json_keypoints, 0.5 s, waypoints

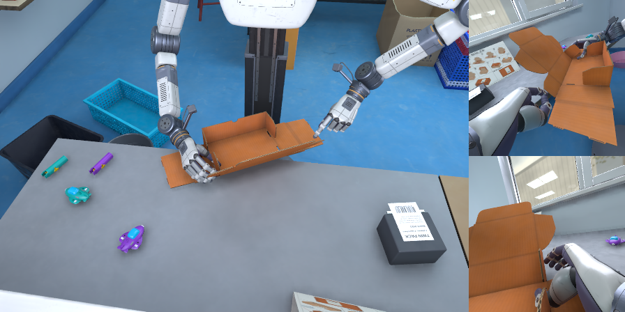R 408 -113 787, 20 84 -50, 91 3 40, 53, tips 15 13 121, 21 81 125, 4 81 125, -13 81 121, -28 83 109. L 201 229 806, 5 -35 -93, -92 35 -18, 0, tips 33 -78 95, 29 -110 122, 5 -40 64, -10 -38 58, -22 -38 55. Base. Camera 1093 57 1608, -67 -11 -74, -14 99 -1
{"right": {"points": [383.8, -213.9, 846.9, 374.2, -113.8, 771.9, 441.1, -112.0, 801.3], "thumb": [15.2, 12.6, 121.4], "index": [21.3, 80.7, 124.9], "middle": [4.2, 80.7, 125.5], "ring": [-12.6, 81.1, 121.5], "little": [-27.7, 83.3, 109.4]}, "left": {"points": [195.0, 271.4, 917.7, 191.4, 232.4, 803.9, 209.8, 225.4, 807.4], "thumb": [32.9, -78.4, 94.7], "index": [29.0, -109.6, 121.7], "middle": [5.5, -40.1, 63.8], "ring": [-10.1, -38.0, 58.4], "little": [-21.7, -37.8, 54.8]}, "base": [0.0, 0.0, 0.000]}

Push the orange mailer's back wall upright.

{"right": {"points": [382.9, -215.3, 842.9, 369.7, -116.3, 765.0, 443.5, -113.5, 798.2], "thumb": [1.5, 3.7, 120.6], "index": [21.8, 78.1, 124.7], "middle": [4.2, 80.4, 125.5], "ring": [-12.6, 81.3, 121.5], "little": [-28.0, 83.1, 109.0]}, "left": {"points": [190.9, 165.3, 920.9, 202.5, 179.6, 802.0, 219.4, 169.1, 804.0], "thumb": [33.0, -78.4, 94.6], "middle": [5.4, -40.1, 63.8], "ring": [-10.2, -38.1, 58.3], "little": [-21.4, -37.9, 54.9]}}
